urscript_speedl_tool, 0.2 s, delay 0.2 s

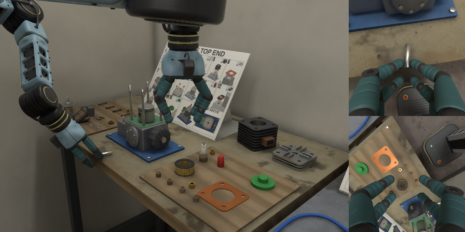R 15 217 612, -1 100 1, -99 -1 -11, 42, tips 19 -29 131, 19 29 131, -19 28 131, -19 -29 131. L -232 412 792, 46 84 28, 51 0 -86, 10, tips 19 13 131, 19 -14 131, -19 -14 131, -19 14 131. Base. Camera 412, 0 34 94, 100 0 0

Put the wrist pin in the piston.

speedl(in_tool([0.000, 0.000, 0.000, 0.00, 0.00, 0.00]), a=5) # right
rq_move(159) # right
set_thumb([0.000, 0.000, 0.000]) # right
set_index([0.000, 0.000, 0.000]) # right
set_middle([0.000, 0.000, 0.000]) # right
set_ring([0.000, 0.000, 0.000]) # right
speedl(in_tool([0.000, 0.000, 0.000, 0.00, 0.00, 0.00]), a=5) # left
rq_move(255) # left
set_thumb([0.000, 0.022, 0.001]) # left
set_index([0.000, -0.015, 0.002]) # left
set_middle([0.000, 0.014, 0.000]) # left
set_ring([0.000, -0.014, 0.000]) # left
set_base([0.000, 0.000, 0.00])
